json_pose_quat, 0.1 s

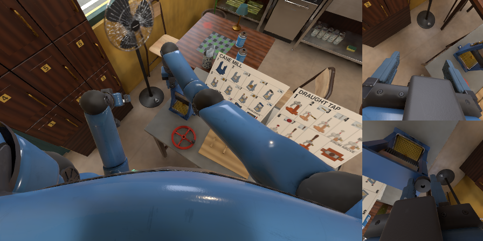R 631 90 1014, 0 0 -100, -15 99 0, 33. L 445 313 1125, 55 15 -82, 26 -97 0, 94. Base. Camera 92 4 1708, 43 3 -90, 7 -100 0
{"right": {"position": [0.631, 0.090, 1.014], "rotation": [0.002, 0.074, -0.997, 0.002], "gripper": 0.033}, "left": {"position": [0.445, 0.313, 1.125], "rotation": [0.040, -0.946, -0.125, -0.297], "gripper": 0.094}, "base": [0.000, 0.000, 0.000]}

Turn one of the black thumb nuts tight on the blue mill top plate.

{"right": {"position": [0.630, 0.091, 1.014], "rotation": [0.003, 0.019, -1.000, 0.001], "gripper": 0.025}, "left": {"position": [0.445, 0.314, 1.125]}}
